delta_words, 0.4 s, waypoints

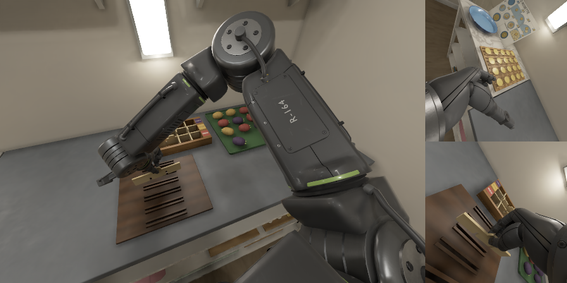R -181 409 323, 24 97 10, -37 0 93, 1, tips 12 31 104, 21 44 106, 5 45 105, -8 33 51, -18 33 46. L -707 302 -99, 19 25 95, 87 -50 -4, 81, tips 13 10 103, 18 -89 104, 3 -90 105, -11 -90 102, -24 -88 86. Base. Head -33 42. Camera 1358, 0 67 74, 100 0 0

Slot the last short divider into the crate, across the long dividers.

R left 10 up 42 away 77 tipaway 1 ccw 31 tipright 1 close 1t502512496i498494498m500495497r500500498l500501498 L right 0 B500500500
